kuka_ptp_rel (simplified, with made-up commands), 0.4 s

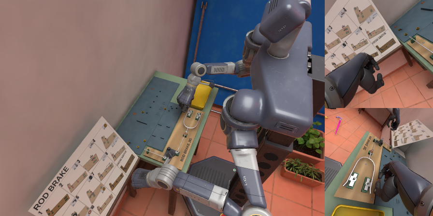R joints 78 35 -106 112 59 -70 -44, 333 -79 50, 1 2 -100, 19 98 2, 3, tips 18 33 106, 19 58 108, 7 45 63, -10 43 56, -22 41 51. L joints -66 -65 68 111 55 -44 6, 361 397 65, 0 0 -100, -100 1 0, 3, tips 18 -34 106, 18 -60 108, 7 -44 74, -10 -40 66, -22 -39 60. Torso joints 657. Base. Camera 138 705 1005, 26 -59 -76, -92 -39 0

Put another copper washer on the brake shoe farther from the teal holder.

R: PTP_REL {A1 9.55, A2 4.64, A3 -13.10, A4 5.17, A5 2.55, A6 2.57, A7 -7.04}
R: GRIP(0.0)
L: PTP_REL {A1 -0.08, A2 0.05, A3 0.00, A4 -0.09, A5 -0.03, A6 0.01, A7 0.01}
